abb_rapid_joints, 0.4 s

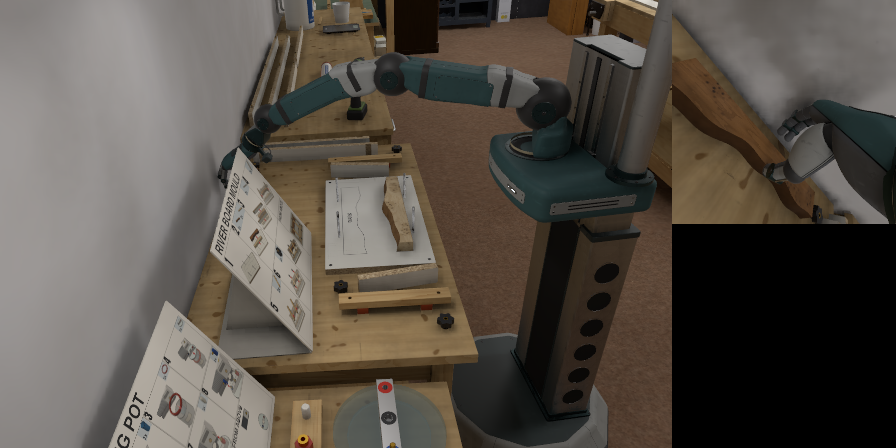R joints 23 74 43 25 -22, 786 -301 22, -3 -23 -97, 100 -9 -1, 50, tips 15 15 124, 24 79 125, 6 80 126. Torso joints 714. Base. Camera 608 1062 732, -5 -84 -54, -99 11 -7
MoveAbsJ [22.6,73.9,42.8,24.9,-21.8], vmax, fine, tool0;
g_MoveTo 50.0;
Set_thumb [15.1,14.6,124.4];
Set_index [23.9,79.4,125.5];
Set_middle [6.2,79.7,125.7];
Set_torso [713.8];
Set_base [0.0,0.0,0.0];

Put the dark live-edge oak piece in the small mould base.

MoveAbsJ [22.7,74.8,42.0,24.4,-21.8], vmax, fine, tool0;
g_MoveTo 50.5;
Set_thumb [15.3,13.8,124.5];
Set_middle [6.2,80.2,125.9];
